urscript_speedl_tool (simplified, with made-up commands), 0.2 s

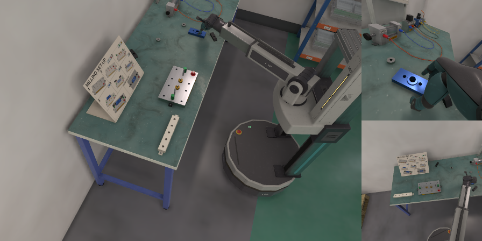R 240 1351 1690, -33 94 11, 33 0 95, 40, tips 15 7 122, 15 88 122, 6 36 87, -8 31 78, -18 32 70. Base. Camera 1415, 6 83 55, 100 -7 0

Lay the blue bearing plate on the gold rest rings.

speedl(in_tool([0.018, 0.089, 0.047, -0.02, -0.06, 0.04]), a=5)
rq_move(145)
set_thumb([0.000, 0.000, 0.000])
set_index([0.000, 0.000, 0.000])
set_middle([0.000, 0.000, 0.000])
set_ring([0.000, 0.000, 0.000])
set_little([0.000, 0.000, 0.000])
set_base([0.000, 0.000, 0.00])
